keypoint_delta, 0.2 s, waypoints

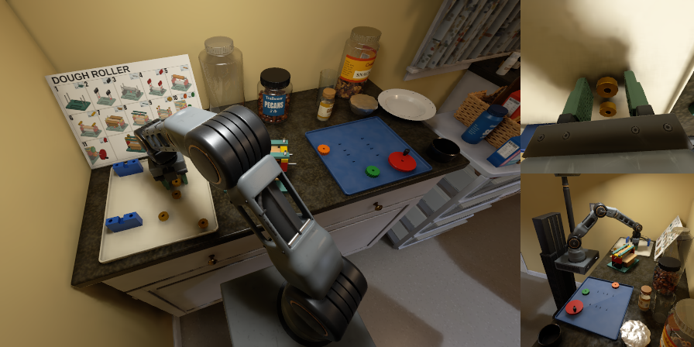R -271 577 435, 0 100 0, 92 0 38, 45. Base. Camera 602, 0 78 63, 100 0 0

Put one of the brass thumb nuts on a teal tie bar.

R501504500499501500499501500 B500500500
